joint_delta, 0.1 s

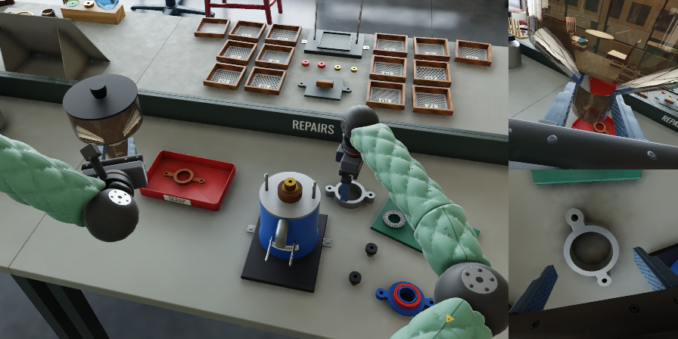R joints 92 33 -97 67 -87 84 -51, 988 -268 64, 0 0 -100, -99 11 0, 102. L joints 133 36 -121 138 -138 109 -58, 669 180 371, 86 48 -16, 49 -87 0, 47. Torso joints 508. Base. Camera 103 -318 1016, 65 24 -72, 31 -95 -4

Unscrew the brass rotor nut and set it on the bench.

R530509507530513530765500 L500500500500500500500490 B500500500
